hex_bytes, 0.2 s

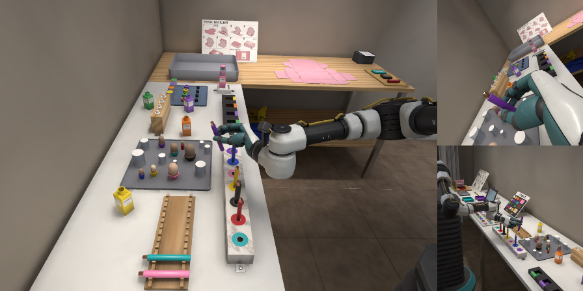R 14 437 684, -92 27 29, 25 -14 96, 10, tips 15 34 124, 24 59 126, 7 60 126, -10 43 56, -22 42 51. Base. Camera 620, 2 57 82, 100 -3 0

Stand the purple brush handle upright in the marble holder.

79A9C27BB84192D872FFF800800800800800800800800800800800800800800800800800800
